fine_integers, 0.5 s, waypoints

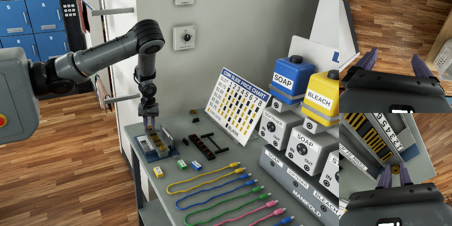R 147 -595 56, 0 0 -100, 38 92 0, 24. L 579 58 33, 0 0 -100, 0 100 0, 94. Base. Camera -916 -289 786, 80 -31 -51, -37 -93 -1
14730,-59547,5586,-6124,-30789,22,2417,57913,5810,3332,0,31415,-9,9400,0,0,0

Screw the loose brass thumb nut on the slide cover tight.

14741,-59533,5679,-11709,-29126,15,3917,57891,5823,3316,1,31414,-1,9400,-8,13,3
